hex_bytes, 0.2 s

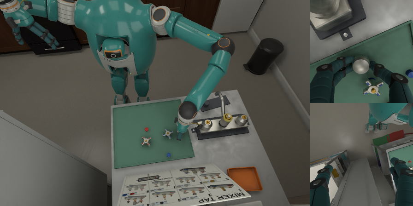R -484 488 572, 0 100 0, 99 0 -13, 126, tips 0 -75 146, 12 74 147, -12 74 147. L 122 849 324, 0 100 0, -32 0 -95, 32, tips 0 25 146, 12 -24 147, -12 -24 147. Base. Camera 877, -1 86 50, 100 1 0

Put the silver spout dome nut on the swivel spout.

8008008008008008000008008008008008008008008008007FF7FB7F7800800800E028007557918008877C180087B7C1800800800
